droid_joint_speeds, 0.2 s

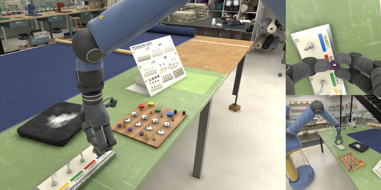R joints -38 135 17 106 -52 24 -14, 710 -510 935, -1 -1 -100, -88 48 1, 6, tips 0 -17 158, 15 11 160, -15 13 160. Torso joints 617. Base. Camera 358 16 1422, 31 -85 -43, -94 -35 0

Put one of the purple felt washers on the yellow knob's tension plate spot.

[-0.34, 0.14, 0.51, -0.13, -0.16, 0.01, -0.17, 1.00, 0.000, 0.000, 0.000, 0.000, 0.000, 0.000, 0.000, 0.000, 0.000, -0.002, 0.000, 0.000, 0.00]
